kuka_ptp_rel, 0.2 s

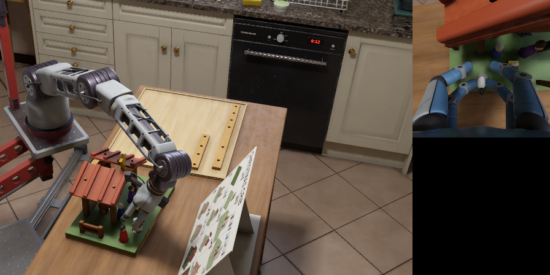R joints 85 62 42 -15 100 -122, 291 -671 75, -29 37 -88, 78 62 0, 29, tips 18 -22 147, 18 22 147, -18 14 145, -18 -15 145. Torso joints 383. Base. Camera -267 -1791 1253, 47 66 -58, 83 -55 5

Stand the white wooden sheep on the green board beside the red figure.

PTP_REL {A1 -0.03, A2 -0.80, A3 1.95, A4 0.05, A5 -1.12, A6 0.33}
GRIP(28.6)
